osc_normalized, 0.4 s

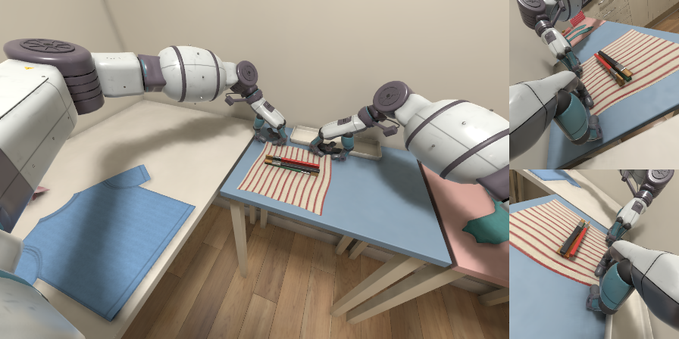R 829 34 -1, 0 1 -100, -6 100 1, 10, tips 24 37 133, 26 80 134, 9 55 92. L 816 251 -2, 0 0 -100, -6 100 0, 10, tips 24 -36 133, 26 -80 134, 9 -54 93. Base. Camera 248 36 441, 65 32 -69, 44 -90 0

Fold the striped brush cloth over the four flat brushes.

[-0.002, 0.046, 0.000, 0.000, 0.000, 0.000, 0.91, 0.000, 0.000, 0.000, 0.005, -0.038, 0.001, 0.000, 0.000, 0.000, 0.001, -0.051, 0.004, 0.000, 0.000, 0.000, 0.92, 0.000, -0.012, -0.001, 0.005, 0.030, -0.001, 0.000, 0.000, 0.000, 0.000, 0.000, 0.000]
